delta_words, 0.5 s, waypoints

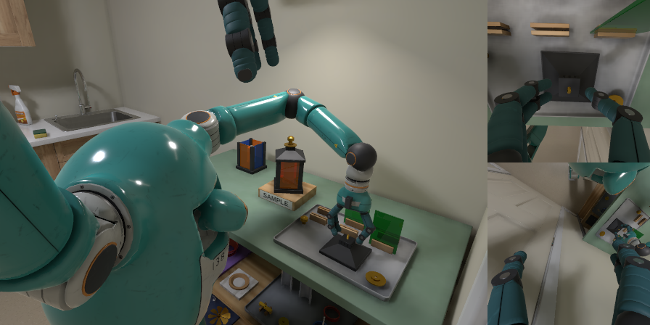R 12 11 305, 24 97 -4, 16 0 99, 126, tips 0 -75 146, 12 74 147, -12 74 147. L 294 490 656, 0 100 0, 72 0 -70, 50, tips 0 34 146, 12 -33 146, -12 -34 147. Base. Camera 561, 0 38 92, 100 0 0

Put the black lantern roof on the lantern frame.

R right 0 L down 17 tipaway 0 close 18t500490500i500509500m500509500
